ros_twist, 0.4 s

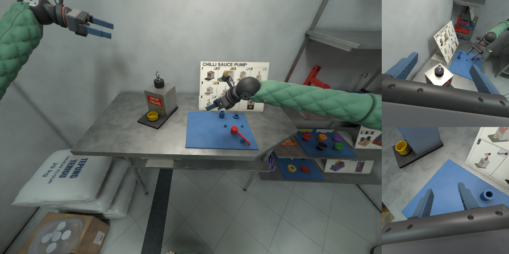R 739 -82 147, 46 55 -70, 77 -64 0, 52. L 812 361 454, 33 -89 -32, -94 -31 -13, 110. Base. Camera 146 5 540, 74 3 -68, 4 -100 0

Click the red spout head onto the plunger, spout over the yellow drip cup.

right_twist: {linear: {x: -0.100, y: -0.205, z: -0.085}, angular: {x: 0.00, y: 0.00, z: 0.13}}
right_gripper: {position: 0.056}
left_twist: {linear: {x: 0.000, y: 0.000, z: 0.000}, angular: {x: 0.00, y: 0.00, z: 0.00}}
left_gripper: {position: 0.110}
cmd_vel: {linear: {x: 0.000, y: 0.000}, angular: {z: 0.000}}
